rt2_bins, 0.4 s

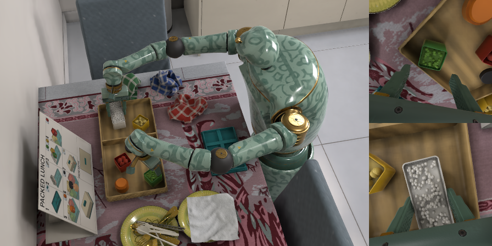R 739 -195 51, 9 27 -96, 100 -4 8, 56. L 657 157 111, -18 -10 -98, 48 -88 0, 70. Base. Camera 768 1131 1629, -15 -60 -79, -97 26 -1

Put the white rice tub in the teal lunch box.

0 121 133 164 128 128 134 138 128 128 128 128 128 128 93 128 128 128
